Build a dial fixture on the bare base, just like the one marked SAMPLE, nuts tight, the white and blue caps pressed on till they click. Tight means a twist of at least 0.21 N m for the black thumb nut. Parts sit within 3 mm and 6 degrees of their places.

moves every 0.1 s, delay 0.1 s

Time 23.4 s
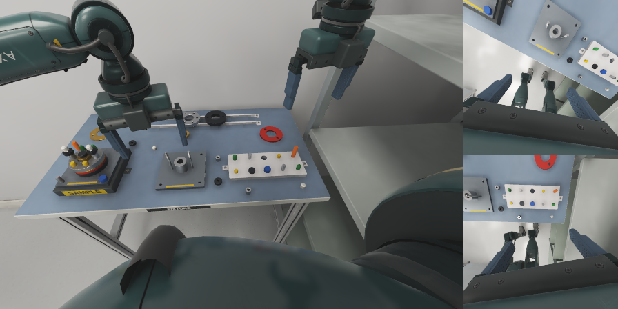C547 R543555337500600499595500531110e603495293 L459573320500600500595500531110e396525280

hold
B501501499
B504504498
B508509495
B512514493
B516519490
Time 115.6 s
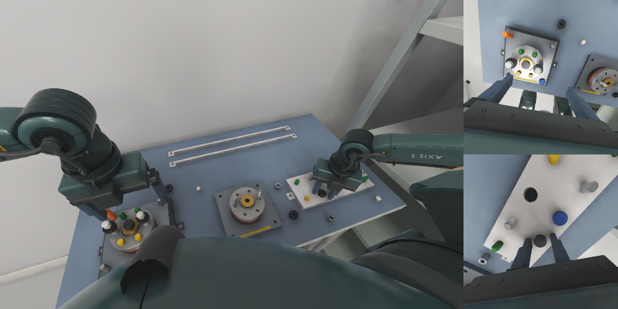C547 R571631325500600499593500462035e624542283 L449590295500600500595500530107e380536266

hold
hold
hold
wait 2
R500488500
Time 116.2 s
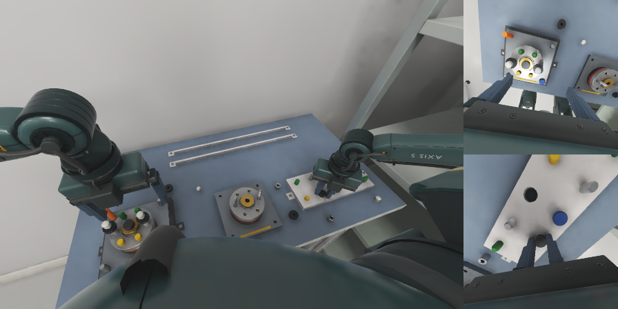C547 R571631325500600499593500462022e624542283 L449590295500600500595500530107e380536266

R498475500
R489464498
R477462496
R465468494
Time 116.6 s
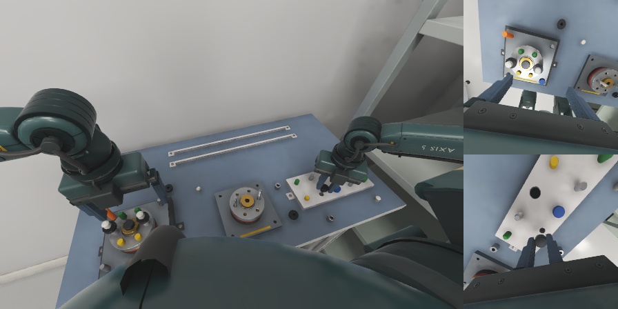C547 R568620324500600500593500462022e625541281 L449590295500600500595500530107e380536266

R457476492
R453481491e482499538
R452482491e477496541
R452482491e473494542
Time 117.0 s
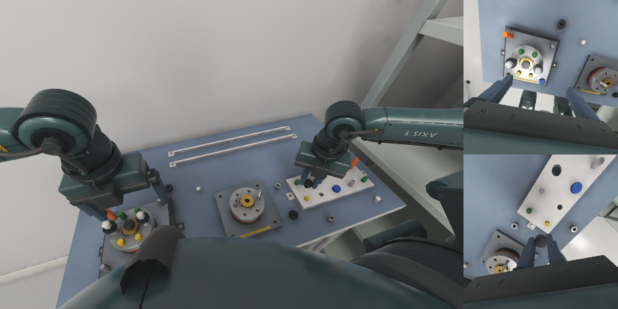C547 R551610321501600500593499462022e620541291 L449590295500600500595500530107e380537266

R452482490e468495543
R452481491e462494541
R452482491e459492539
R451486491e455492537
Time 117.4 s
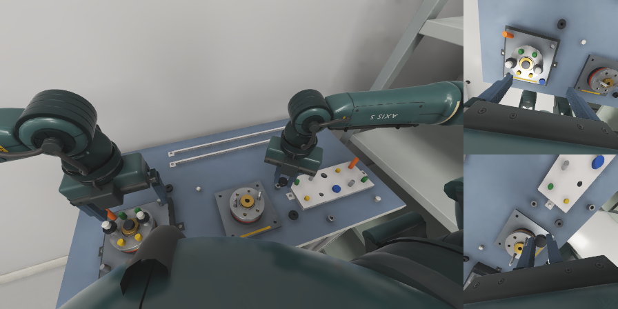C547 R531602317501600500593499462022e607539309 L449590295500600500595500530107e380536266

R453494491e452497533
R462511493e459505524
R473528495e470512516
R487531497
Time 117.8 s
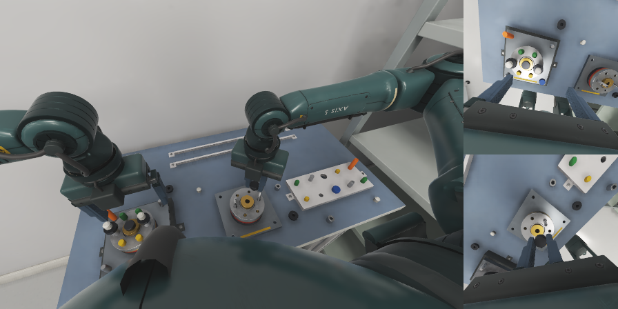C547 R513603314501600499593499462022e588537323 L449590295500600500595500530107e381536266

R495524499
R499517500
R500511500
R500505500
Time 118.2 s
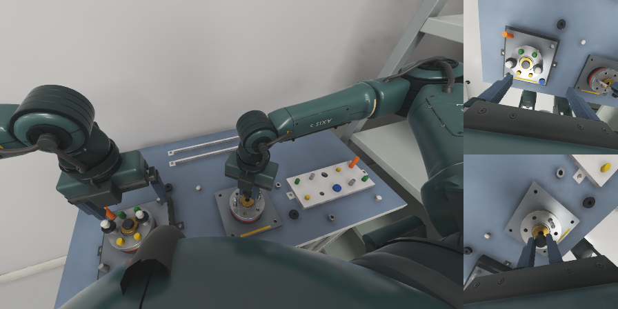C547 R511611314501600499593499462022e583541325 L449589295500600500595500530107e380536266

hold
hold
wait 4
R500504500
R501507500
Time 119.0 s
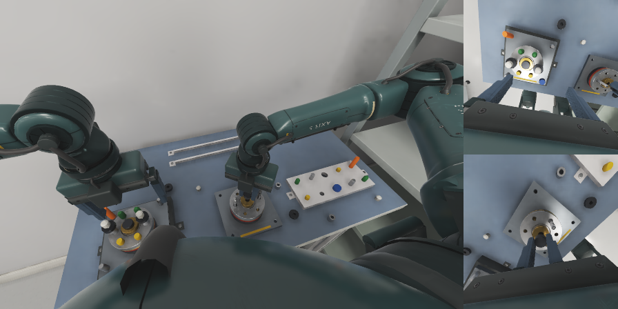C547 R511612314501600500593499462022e583542325 L449589295500600500595500530107e380536266

R501509499
R500509500
R500511500
R500510500
